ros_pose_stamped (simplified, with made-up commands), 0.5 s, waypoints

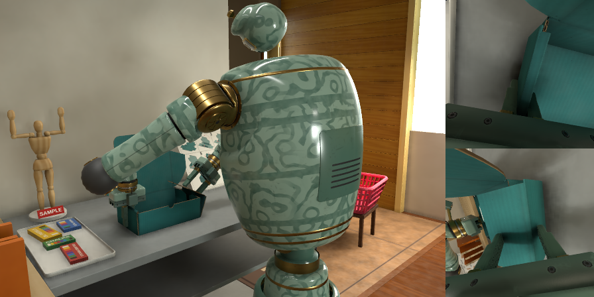R 497 21 807, 6 77 -63, 6 -63 -77, 60. L 500 279 744, 10 0 -100, 0 -100 0, 9. Base. Camera -623 766 1209, 77 -62 -18, -63 -78 -2
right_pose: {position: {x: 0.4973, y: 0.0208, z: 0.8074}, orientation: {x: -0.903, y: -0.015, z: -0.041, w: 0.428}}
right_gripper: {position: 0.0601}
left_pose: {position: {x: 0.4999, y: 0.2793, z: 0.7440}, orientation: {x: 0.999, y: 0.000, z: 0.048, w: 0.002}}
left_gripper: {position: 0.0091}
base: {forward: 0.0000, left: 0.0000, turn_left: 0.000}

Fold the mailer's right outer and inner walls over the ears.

right_pose: {position: {x: 0.4974, y: 0.0473, z: 0.7998}, orientation: {x: -0.948, y: -0.008, z: -0.039, w: 0.315}}
right_gripper: {position: 0.0599}
left_pose: {position: {x: 0.5001, y: 0.2789, z: 0.7435}, orientation: {x: 0.999, y: 0.001, z: 0.046, w: 0.003}}
left_gripper: {position: 0.0074}
base: {forward: 0.0000, left: 0.0002, turn_left: 0.000}
